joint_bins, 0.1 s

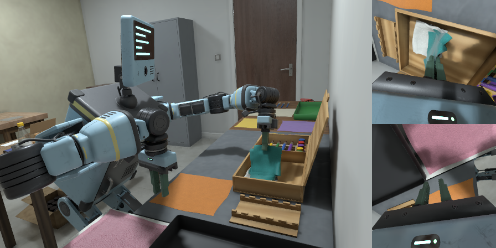R joints 144 56 -92 123 -73 96 -8, 425 -239 131, -1 0 -100, -97 24 1, 24. L joints 129 33 -80 68 -76 91 -144, 643 192 123, 0 -33 -94, 2 94 -33, 2. Torso joints 278. Base. Camera 821 -790 495, -45 86 -25, 89 45 -9

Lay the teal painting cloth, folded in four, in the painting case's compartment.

128 128 128 128 128 128 128 56 126 131 129 127 129 127 124 0 128 128 128 128
